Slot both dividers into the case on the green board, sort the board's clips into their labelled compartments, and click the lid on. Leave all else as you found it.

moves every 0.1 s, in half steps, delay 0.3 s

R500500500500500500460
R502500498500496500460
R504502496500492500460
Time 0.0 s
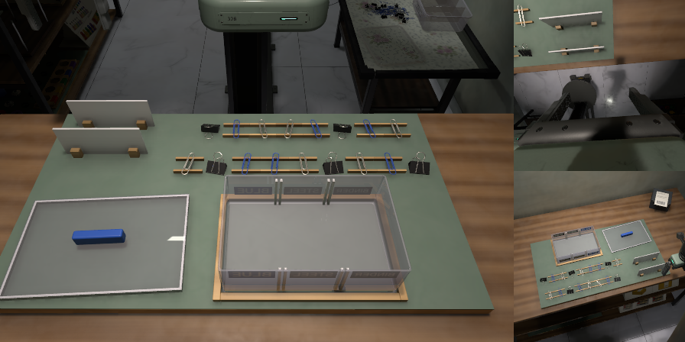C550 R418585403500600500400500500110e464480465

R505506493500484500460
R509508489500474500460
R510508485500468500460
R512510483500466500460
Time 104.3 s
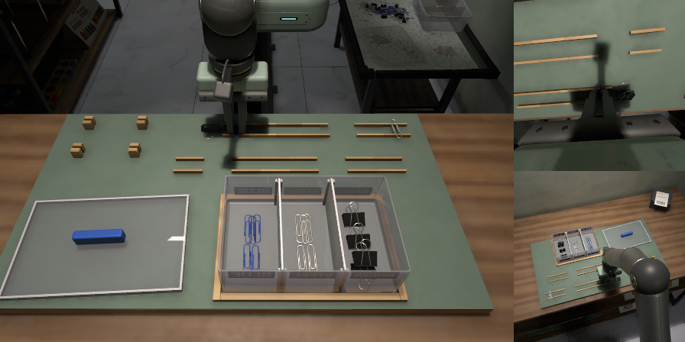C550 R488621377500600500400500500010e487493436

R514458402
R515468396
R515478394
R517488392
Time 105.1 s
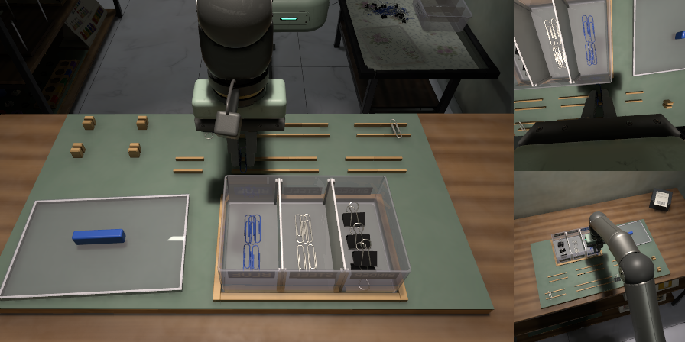C550 R493604340500600501400500500010e489508421

R507578455
R502578478
R501558490
R500528498
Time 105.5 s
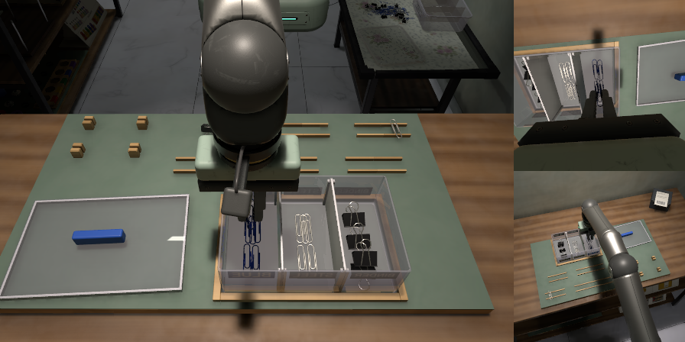C550 R495609319500600501400500500010e491532407

R500510500
hold
hold
R500500500500500500510
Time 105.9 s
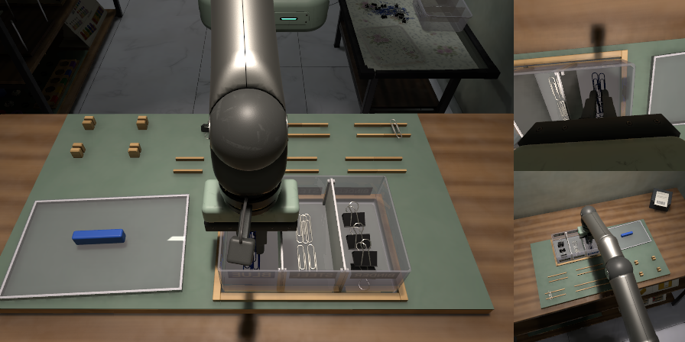C550 R496622317500600500400500500010e491542404

R500500500500500500508
hold
hold
R500494500
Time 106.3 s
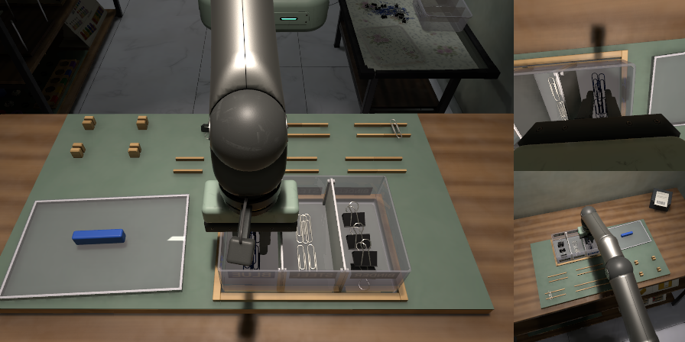C550 R496622316500600500400500500020e491541404

R500480500
R500458502
R498432504
R492422519
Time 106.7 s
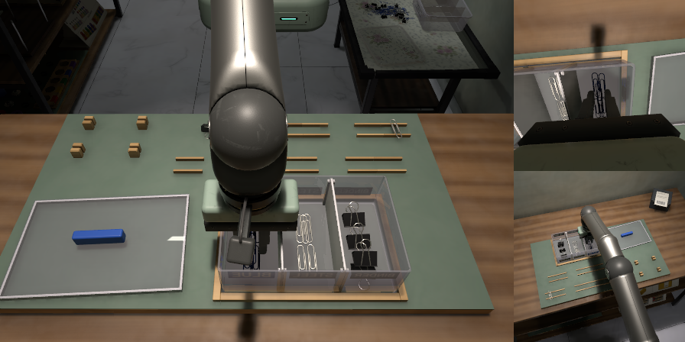C550 R496621317500600500400500500018e491541404

R483432546
R475454573500500500522
R471478588
R468498594
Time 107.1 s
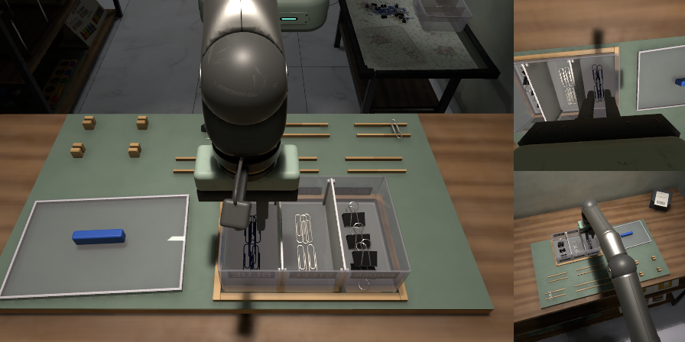C550 R495607320500600500400500500018e491532407

R468508594
R468512594
R467518592
R467522592
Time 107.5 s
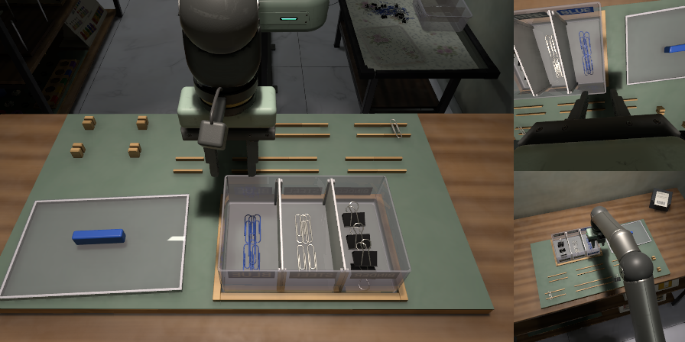C550 R488603339500600499400500500040e487509420

R469524590
R469528590
R471534586
R475536571
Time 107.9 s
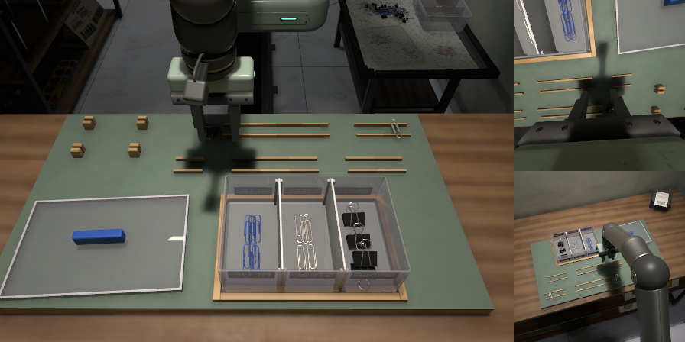C550 R482607360500600499400500500040e484496432

R484534542
R492526519
R497514506
R500504502
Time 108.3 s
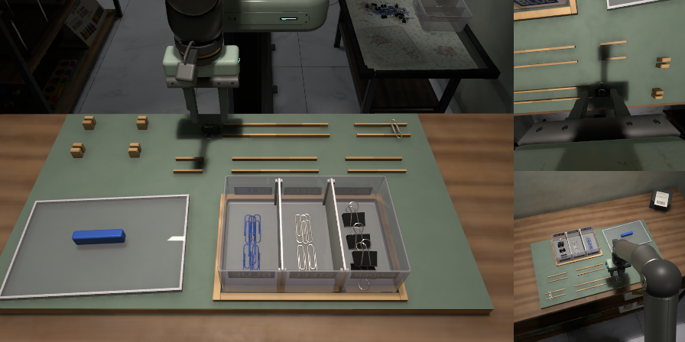C550 R476614377500600500400500500040e482491439

hold
hold
R500512500
R500524500
R500526500
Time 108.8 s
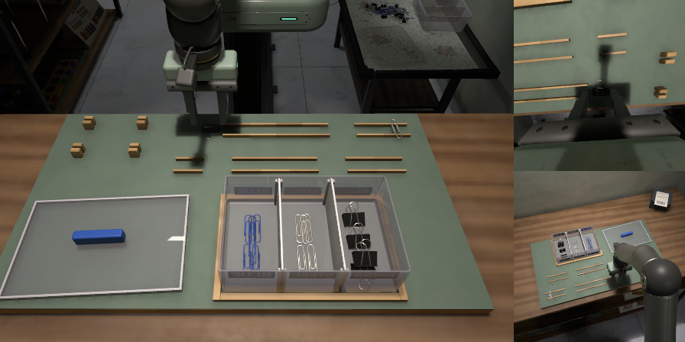C550 R476617378500600500400500500040e481491439

R500520500
R500514500
R500508500
hold
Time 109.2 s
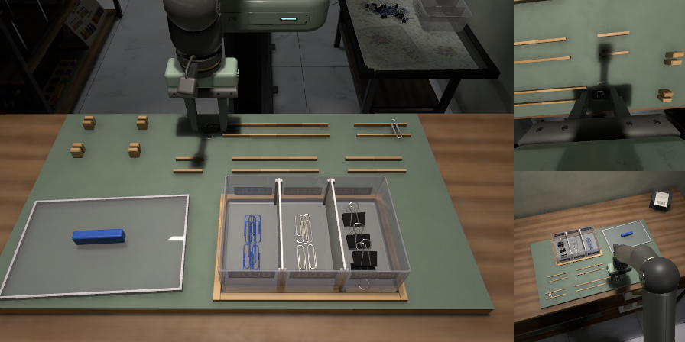C550 R476621378500600500400500500040e481493436

hold
R500500498500500500460
hold
R500500500
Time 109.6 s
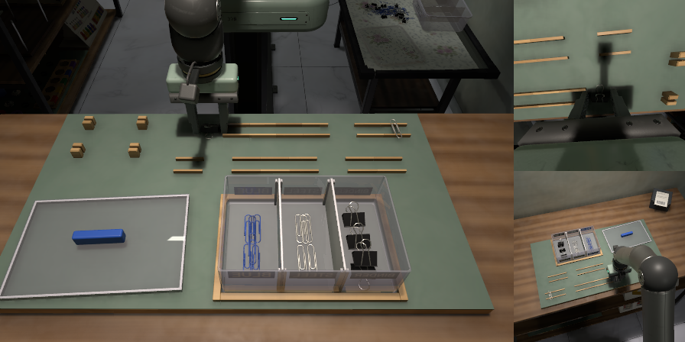C550 R476623378500600500400500500040e481494435

hold
R500498500
R504484498
R509468493
R532458475
